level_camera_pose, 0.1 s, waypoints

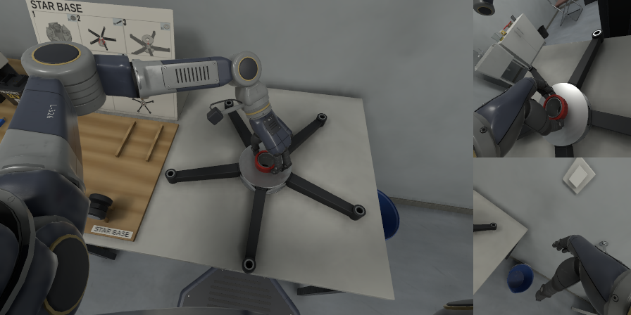R 488 258 289, 0 100 0, 16 0 99, 96, tips 15 -12 123, 21 106 124, 4 106 125, -13 107 122, -28 104 102. L 77 515 313, 0 100 0, -71 0 71, 51, tips 16 -13 124, 24 -80 125, 6 -79 125, -10 -42 56, -22 -41 51. Base. Head 9 58. Camera 572, 0 85 53, 100 0 0
R622564322500600500516500599096t500500500i500500500m500500500r500500500l500500500 L519629328500600500429500571051t500500500i500500500m500500500r500500500l500500500 B500500500 E500500

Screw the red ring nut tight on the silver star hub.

R622564322501600500515500599096 L519630328500600500490500599037t503456486i498524495m500521493 E501500
